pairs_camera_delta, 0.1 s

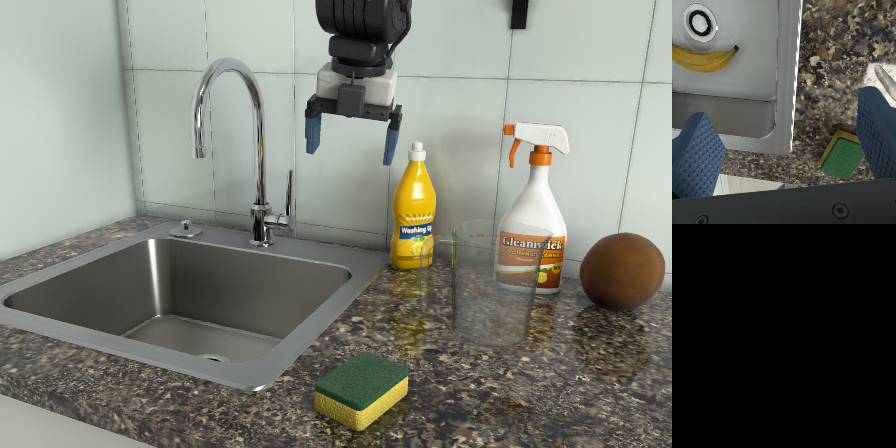R 20 -105 769, -7 87 49, 98 16 -14, 94. Camera 366, 1 -96 -28

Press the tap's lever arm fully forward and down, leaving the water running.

position x=-20 y=+4 z=+51 rotation rx=+3.1 ry=-8.5 rz=-2.9
